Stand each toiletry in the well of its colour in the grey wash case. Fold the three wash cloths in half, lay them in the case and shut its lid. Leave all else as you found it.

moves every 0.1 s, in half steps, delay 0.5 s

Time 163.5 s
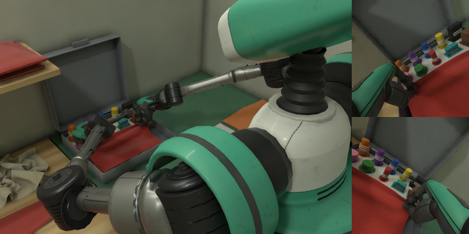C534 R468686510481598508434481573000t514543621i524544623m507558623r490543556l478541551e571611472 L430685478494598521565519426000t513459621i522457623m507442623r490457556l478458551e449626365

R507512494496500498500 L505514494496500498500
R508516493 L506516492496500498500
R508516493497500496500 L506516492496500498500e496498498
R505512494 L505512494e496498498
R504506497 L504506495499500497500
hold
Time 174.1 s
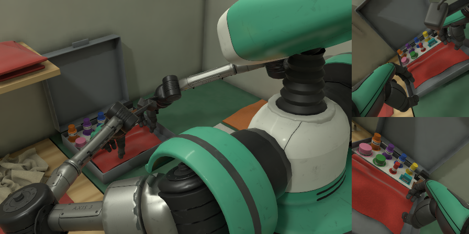C534 R475681500497600499433498575032t515523624i524571626m506571626r490541566l478539559e572604474 L455669452506600507566502425032t515477624i524430625m506430625r490460566l478461560e439620348

R583492510 L541502521
R583492508497498501500 L539504521
R583492508 L540504523
R583490508 L540504523
R580490509499500502500 L538504522
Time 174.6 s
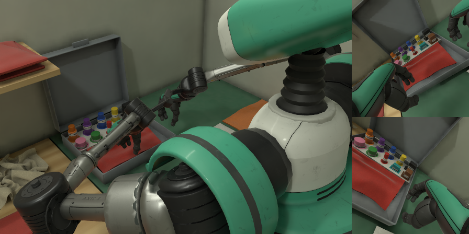C534 R495676501495600498434498575032t515523624i524570626m506571625r490541566l478539559e592599477 L466670458506600507566502425032t515477624i524430625m506430625r490460566l478461560e442622357

R574492508 L535504519
R565494506 L532504517
R547494504 L523502513
R528496502498500499500 L512500508e506494511
R511498501 L505500503
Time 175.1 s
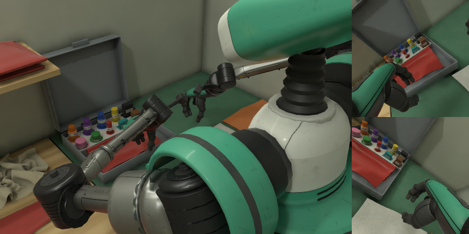C534 R516674503494600497433498574032t515523624i524570626m506571625r490541566l478539559e613598474 L476671464506600507566502425032t515477624i524430625m506430625r490460566l478461560e447625365

hold
hold
R500500500 L500498500
hold
hold
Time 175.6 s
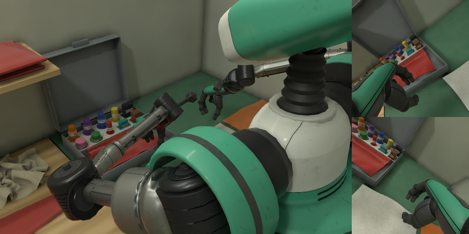C534 R529672505493600496433498574032t515523624i524570626m506571625r490541566l478539559e626597468 L482672467505600507566502425032t515477624i524430625m506430625r490460566l478461560e452626371

hold
L500498500
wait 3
R492500498t500502500i500498500m500499500 L492500498t500498500i500501500m500501500
R482500496501500503500t500507499i499496499m500497499r500500499l501500499 L482500496t500494499i500504499m500503499r500500498l501500498
R464502492t500502500i500499500m500499500r500499500l501500500 L467502495501500503500t500499500i500501500m500501500r500500499l501500500
R446504488504500502500t500499500m500499500e457496522 L452504493503500504500t500495499i500503499m500502499r500500499l500500499
R432504486505500503500e444500525 L438504491505500504500t500502501i500499501m500500501r500500501l500500501
R424502484505500503500e433506524 L430504489505500504500
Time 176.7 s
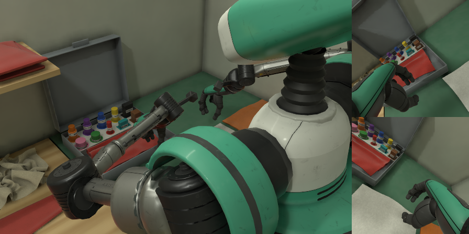C534 R529672505493600496433498574032t515523624i524570626m506571625r490541566l478539559e627597468 L482671467506600507566502425032t515477624i524430625m506430625r490460566l478461560e452625371

R420504482505500503500e433508521 L427504490504500506500
R417504483505500503500 L427506490502500505500
R420504482505502503500 L427506490502500505500
R420502482505502504500 L426504492504500506500
R420504482507500503500 L427506490504500506500
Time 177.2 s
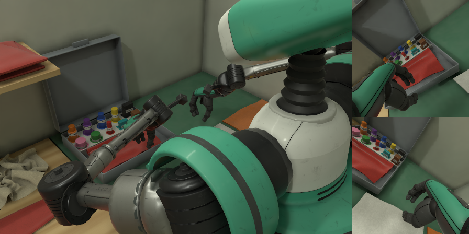C534 R518673503491600498433496574028t515525624i524568625m506569625r490540566l479539559e618597472 L473672466503600509566505425025t515472624i524433625m506432625r490460565l479461559e448625366

R420508482507500503500 L430510489505498504500e488492474
R428522484 L440526492503498504500e493498481
R440538487503500504500 L455542497503500504500e500508491
R462554491 L477554502
R485556495 L494552504
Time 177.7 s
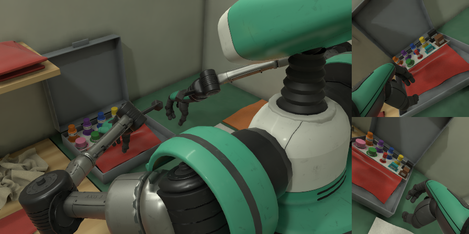C534 R497674499489599502434491574029t515525624i524569625m506569625r490540566l479539559e599600476 L453674464498599512566510425028t515475625i524431626m506431626r490460566l479461560e443623358

R496544498502500501500 L503540504
R499528497 L504526502
R501512498
hold
hold
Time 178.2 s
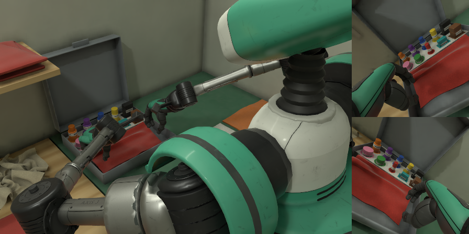C534 R480682495487599506434487574029t515525624i524569625m506569625r490540566l479539559e582606476 L440682463495599514566513426028t515475625i524431626m506431626r490460566l479461560e442624354

hold
R500502500 L500502500
R500504500 L498506499
R500510500 L500510500
R499514502 L501514498
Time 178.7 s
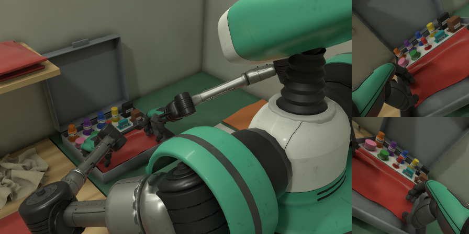C534 R479689495487599506434486574029t515525624i524569625m506569625r490540566l479539559e581609475 L440688463495599514566514426028t515475625i524431626m506431626r490460566l479461560e444627355

R500516500 L501516498
R500514500 L498516499
R500512500 L500512500
R500508500
L498510499t500501500i500500499
hold
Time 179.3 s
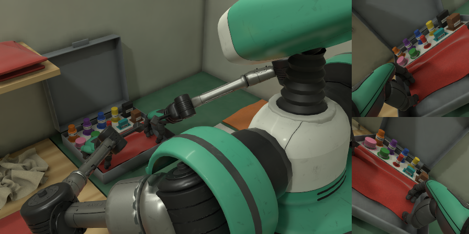C534 R479691495487599506434486574029t515525624i524569625m506569625r490540566l479539559e580611474 L440690463495599514566514426028t515475625i524431626m506431626r490460566l479461560e445627355

Rt500500501m500500501 L498508499i500499499
hold
Rt500501501i500497500m500498501 Lt500499500i500501500m500503499
Rt500505500i500495500m500494500 Lt500496501i500503501m500506500
Rt500506500i500494500 L498506499t500496500
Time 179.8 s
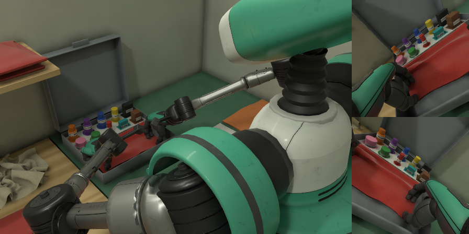C534 R479692495487599506434486574028t515525624i524569625m506569625r490540566l479539559e579612474 L440692463495599514565514426028t515474624i524432625m506432626r490460566l479461560e445628355

Rt500506500i500494500m500494500 Lt500496500i500504500m500505500
Rt500504500i500494500m500494500 Lt500495500i500506500m500506500
Rt500504500i500494500m500494500 Li500506500
Rt500505500i500494500m500494500 Lt500496500i500505500m500505500
R502506501501500498500t500505500i500493500m500494500 Lt500496500i500506500m500506500
Rt500505500i500493500m500494500 Lt500496500i500506500m500506500
Rt500506500i499492499m500494499 Lt500496500i500506500m500506500
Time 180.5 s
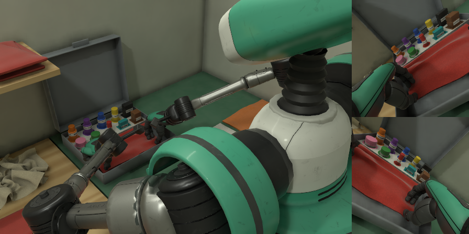C534 R479692495487599506434486574017t515531625i524563626m506563626r490540566l479539559e579612474 L440692463495599514565514426020t515470624i524434626m506437626r490460566l479461560e445628355

R503506499t500507499i499492498m500493499 Lt500495500i500507500m500506500
Rt500509498i498493498m499494498 Lt500494500i500507499m500507499
Rt502523491i496487495m498488494r500501498l500500498 Lt500496499i500509498m499503498
Rt504535484i494482492m498482490r500500497 Lt501483494i498510496m498510495r500500499l500500499
Rt505538481i494480491m498481489r500500497l500500497 Lt503471488i495515494m498516492r500500497l500500497
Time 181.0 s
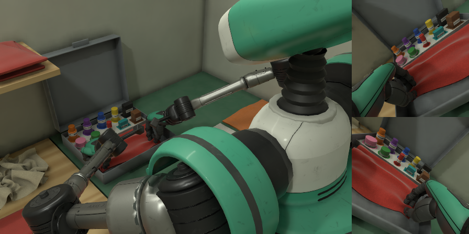C534 R479692496487599507434486574004t515536625i525555627m507555626r490540566l479539559e579612474 L440692463495599514565514426006t515465625i524442626m507445626r490460566l479461560e445628355

Rr500500497 Lt504462481i493518491m498520489l501500497
Rr500500497l501501498 Lr500500497
Ri494481491r500500497l501501498 Lr500500497l501499497
Rr500500497l500501498
Rr500500497l500500498 Li494518492r499500497l500500498
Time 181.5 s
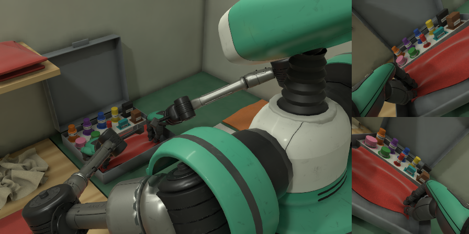C534 R479692495487599507434486573000t515537625i524551626m505552626r490540564l479539558e579612474 L440691463495599515566514426001t515464625i525449626m506448626r490460566l479461560e445628355

Rl500500498 Lt504464482r499500497l500500498
Rr499501498l500501498 Ll500500498
R500504500 L498506499r500499497l500499498
R499500502l500501499 L498500499
R499490502r500501499 L497492501l500499499
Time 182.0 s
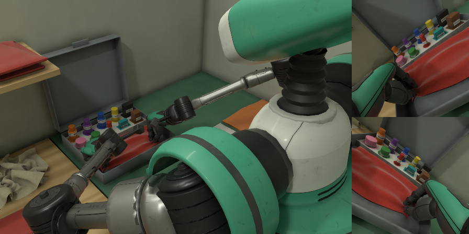C534 R479692495487599507434486574000t516537625i524550626m507552626r491540560l479541554e579611474 L440691463495599515566514426000t515462625i525450626m506451626r491460561l479460555e445628355

R498480504l500500499 L496482500r500499499l500499499
R496472503r500501499 L495472502
R496468503r500502499 L496466503r500499499e492480503
R496464503 L498466504r500499499
R498464504 L498466504
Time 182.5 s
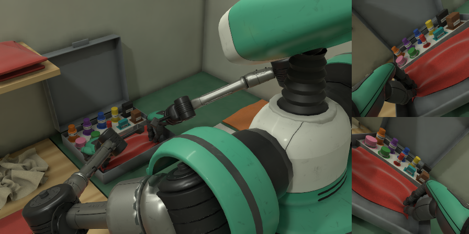C534 R479692495487599507434486574000t516537625i524550626m507552626r490541557l478542552e579611474 L440691463495599515565514426000t515462625i523450626m506451626r490459557l479459552e445628355

R498466504 L496466503
R496466503 L496466503
R496470503 L496468503
R496472503 L496474503
R499480502 L499482502
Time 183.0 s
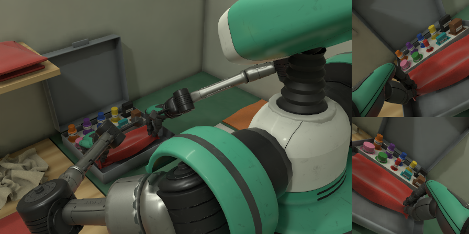C534 R478685496487599507434486574000t516537625i524550626m508552626r490543556l478542551e580608475 L439684464495599514566514426000t515462625i523450626m506451626r490458556l478458551e443625355

R500488500 L499488502
hold
hold
hold
hold
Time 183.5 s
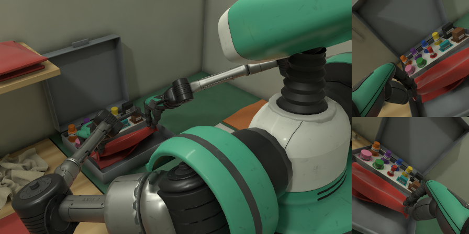C534 R478677497487599507434486574000t516537625i524550626m508552626r490543556l478542551e581604476 L438676465495599514566514426000t515462625i523450626m506451626r490458556l478458551e442622355

R500494500 L501494498
R500488500 L501488498
R500476500 L500476500
R500466500e505478503 L500466500
R500458500e507474503 L500456500
R500452500e507476503 L500454500
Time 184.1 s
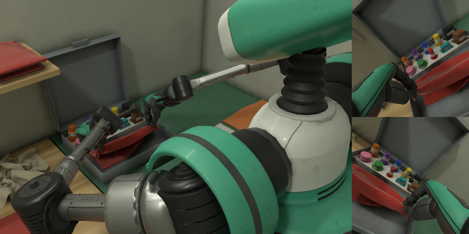C534 R478676497487599507434486574000t516537625i524550626m508552626r490543556l478542551e581603476 L438675465495599514566514426000t515462625i523450626m506451626r490458556l478458551e442622356

R501454498e508480502 L502456501e493478501
R500460500e508482502 L500462500
R500472500e506486501 L500470500
R500484500 L501484498
hold
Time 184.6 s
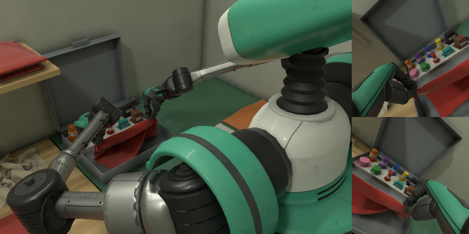C534 R478668497487599507434486574000t516537625i524550626m508552626r490543556l478542551e582599476 L438667465495599514566514426000t515462625i523450626m506451626r490458556l478458551e441619355

hold
hold
hold
L500498500
hold
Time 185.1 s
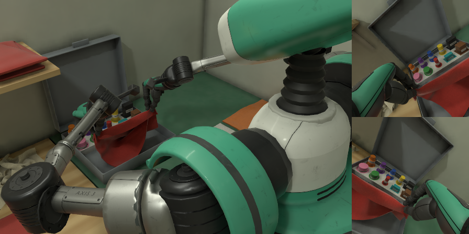C534 R478660497487599507434486574000t516537625i524550626m508552626r490543556l478542551e584595477 L438660465495599514566514426000t515462625i523450626m506451626r490458556l478458551e439616355

hold
hold
hold
hold
hold
